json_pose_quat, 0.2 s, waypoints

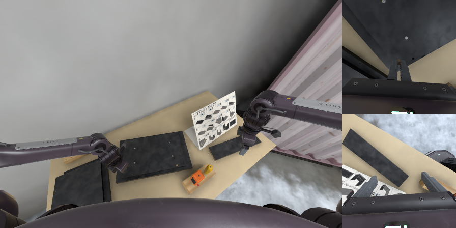R 402 -384 1004, -8 -16 -98, -90 44 0, 110. L 318 276 860, 0 0 -100, -49 -87 0, 6. Base. Head 0 50. Camera 132 0 1571, 64 0 -77, 0 -100 0
{"right": {"position": [0.402, -0.384, 1.004], "rotation": [0.076, 0.526, -0.846, 0.048], "gripper": 0.110}, "left": {"position": [0.318, 0.276, 0.860], "rotation": [0.002, -0.968, 0.251, 0.000], "gripper": 0.006}, "base": [0.000, 0.000, 0.000], "head": [-0.001, 0.871]}

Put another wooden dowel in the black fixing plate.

{"right": {"rotation": [0.075, 0.530, -0.843, 0.049]}, "left": {"position": [0.299, 0.245, 0.859], "rotation": [-0.001, -0.967, 0.256, 0.000], "gripper": 0.000}, "head": [-0.004, 0.874]}
